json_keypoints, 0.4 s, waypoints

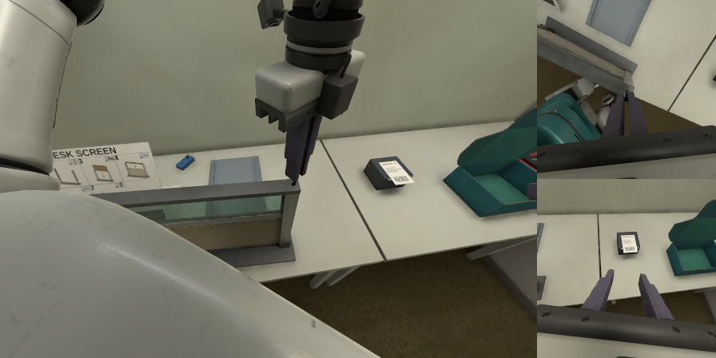R 490 -287 360, 61 25 -75, 38 -93 0, 49. L 349 93 355, 0 0 -100, 94 -35 0, 8. Base. Head 28 50. Camera 138 36 583, 57 30 -77, 47 -88 0
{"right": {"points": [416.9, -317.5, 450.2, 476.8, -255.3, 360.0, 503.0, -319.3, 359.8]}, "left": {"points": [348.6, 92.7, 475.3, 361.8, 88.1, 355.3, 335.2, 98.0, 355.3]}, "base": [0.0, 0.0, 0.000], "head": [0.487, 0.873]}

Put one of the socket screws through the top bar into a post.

{"right": {"points": [417.0, -317.5, 450.2, 476.8, -255.3, 360.0, 503.1, -319.3, 359.8]}, "left": {"points": [352.4, 94.3, 464.6, 360.4, 91.6, 344.5, 341.4, 98.6, 344.8]}, "head": [0.486, 0.873]}
